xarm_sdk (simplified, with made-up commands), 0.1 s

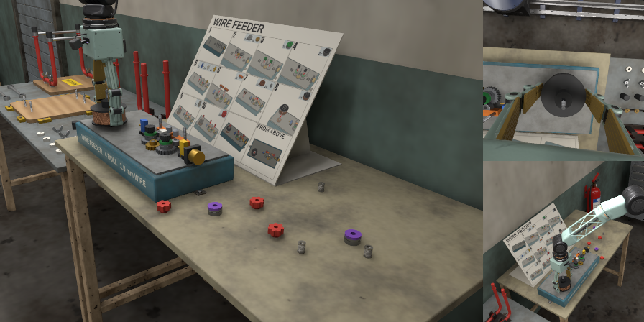R 795 598 924, 0 0 -100, 9 100 0, 112. Base. Camera 309 -644 1308, 57 73 -38, 79 -61 1
arm.set_servo_cartesian([795.1, 598.2, 923.7, -179.9, -0.2, 174.9])
arm.set_gripper_position(540)
base.move(0.0, 0.0, 0.0)

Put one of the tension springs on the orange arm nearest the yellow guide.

arm.set_servo_cartesian([793.7, 598.0, 925.8, -179.9, -0.2, 174.9])
